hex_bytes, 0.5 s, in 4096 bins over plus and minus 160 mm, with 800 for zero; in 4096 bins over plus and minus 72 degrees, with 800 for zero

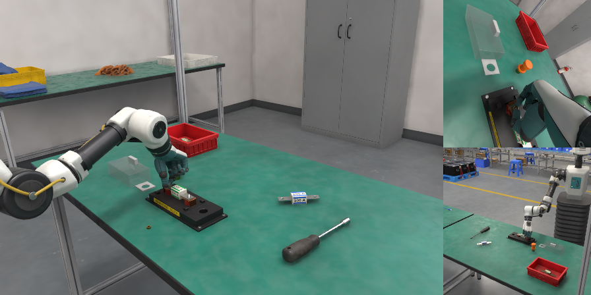R -161 471 957, 11 99 -12, 19 10 98, 0, tips 17 35 106, 19 57 107, 6 44 72, -10 40 64, -21 39 58. Base. Camera 513, -1 35 94, 100 4 0

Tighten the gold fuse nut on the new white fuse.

8137CE7FF7F880AE38FFF8058367EB8077DD7E98018027DC80180F7E27FC8107D1800800800
